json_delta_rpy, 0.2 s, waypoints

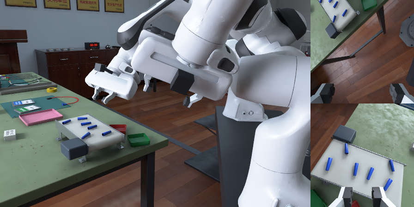R 595 153 156, 32 67 -67, 94 -31 14, 27. L 317 420 263, 42 -28 -86, -90 -26 -36, 80. Camera 246 930 402, 18 -94 -30, -98 -20 2

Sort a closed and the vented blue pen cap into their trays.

{"right": {"position": {"x": 6.0, "y": 34.2, "z": -28.4}, "rotation": {"roll": 4.3, "pitch": 4.0, "yaw": -4.4}}, "left": {"position": {"x": 0.1, "y": -0.1, "z": 0.0}, "rotation": {"roll": -0.1, "pitch": 0.0, "yaw": -0.1}}}
